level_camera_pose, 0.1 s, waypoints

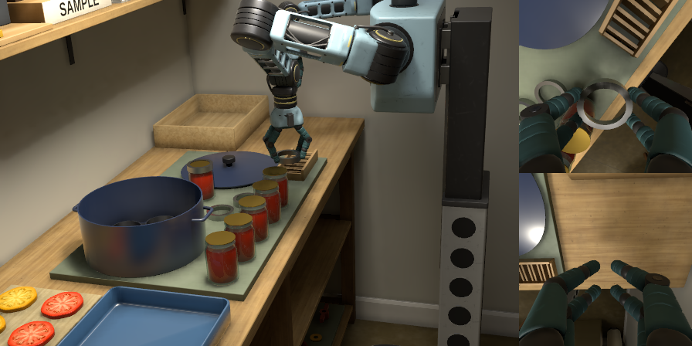R 68 569 2196, 0 100 0, 31 0 95, 13, tips 19 -14 131, 19 14 131, -19 14 131, -19 -14 131. L 36 649 1765, 0 100 1, 97 0 24, 53, tips 20 34 130, 19 -36 131, -19 -36 131, -19 34 131. Base. Camera 777, -2 37 93, 100 6 0
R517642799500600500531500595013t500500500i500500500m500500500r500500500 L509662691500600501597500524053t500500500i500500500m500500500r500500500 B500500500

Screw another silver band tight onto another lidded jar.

R517642799499600500531500595012m500499500 L505654683500600500585500553038t499474493i500541485m500541485r500461485
